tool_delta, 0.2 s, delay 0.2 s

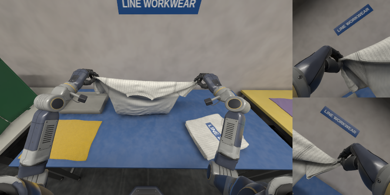R 307 328 500, -19 60 78, -14 -80 58, 0, tips 11 53 118, 21 58 126, 3 61 126, -12 53 122, -28 54 109. L -288 294 482, 19 60 78, -14 80 -59, 0, tips 17 -53 119, 23 -62 127, 4 -56 125, -13 -50 122, -27 -53 109. Base. Head 0 42. Camera 728, 0 67 74, 100 0 0

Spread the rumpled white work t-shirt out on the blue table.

R508456488507502498500t510526482i499475488m502487494r500500500l500500500 L510549488493502502500t503474482i496530486m501511494r500500500l500500500 B500500500
